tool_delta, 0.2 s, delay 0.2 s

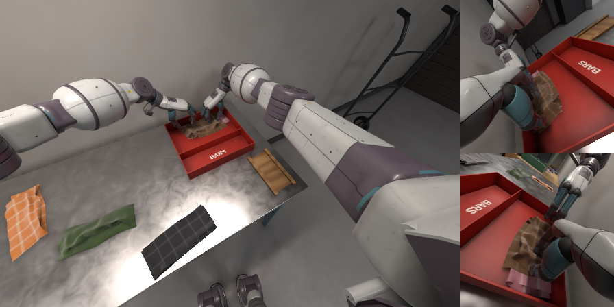R -92 644 704, -3 100 -3, -90 -4 -44, 29, tips 22 33 152, 30 82 155, 6 83 154. L -230 591 614, 7 100 3, -89 8 -45, 50, tips 22 -23 153, 30 -93 155, 6 -93 154. Base. Head -14 54. Camera 673, 0 81 58, 100 0 0

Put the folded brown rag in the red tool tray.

R500500502500500500502t500498500i500499500m500500500 L498501488503500498499t500501500i500501499m500500500 B500500500 E501500
